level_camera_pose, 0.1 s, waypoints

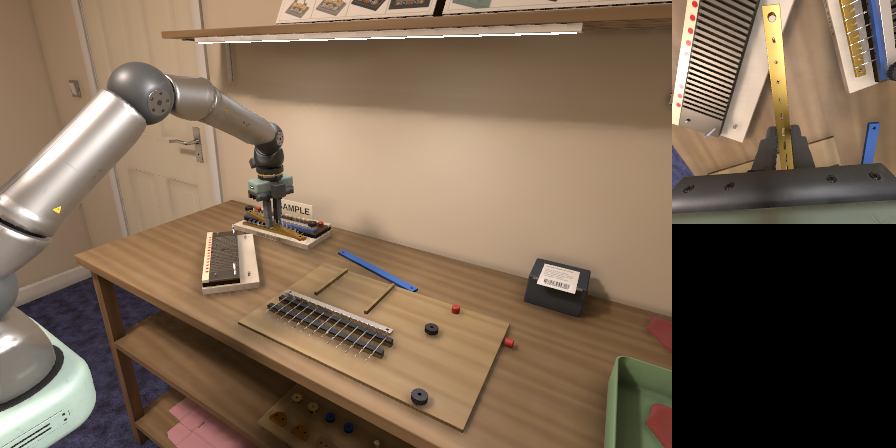R -168 404 998, 0 100 0, 75 0 67, 16. Base. Camera 1343, 0 38 92, 100 0 0
R458601500500600500575500567016 B500500500

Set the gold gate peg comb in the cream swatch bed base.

R450600507500600500576500565000 B500499500
